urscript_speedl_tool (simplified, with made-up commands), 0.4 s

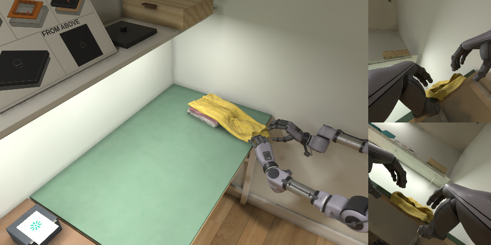R 448 931 1121, -82 45 36, -41 -89 18, 51, tips 15 14 124, 23 80 125, 5 80 125, -14 81 122, -35 80 110. L 358 928 1025, -21 45 87, 10 90 -43, 51, tips 15 -14 124, 23 -80 125, 5 -80 125, -14 -80 122, -35 -80 109. Base. Camera 938, 0 61 79, 100 -1 0

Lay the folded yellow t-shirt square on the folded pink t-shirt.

right: speedl(in_tool([-0.015, 0.025, 0.051, 0.00, 0.00, 0.00]), a=5)
right: rq_move(119)
right: set_thumb([0.000, 0.000, 0.000])
right: set_index([0.000, 0.000, 0.000])
right: set_middle([0.000, 0.000, 0.000])
right: set_ring([0.000, 0.000, 0.000])
right: set_little([0.000, 0.000, 0.000])
left: speedl(in_tool([0.003, -0.014, 0.042, 0.01, -0.01, -0.01]), a=5)
left: rq_move(118)
left: set_thumb([0.000, 0.000, 0.000])
left: set_index([0.000, 0.000, 0.000])
left: set_middle([0.000, 0.000, 0.000])
left: set_ring([0.000, 0.000, 0.000])
left: set_little([0.000, 0.000, 0.000])
set_base([0.000, 0.000, 0.000])
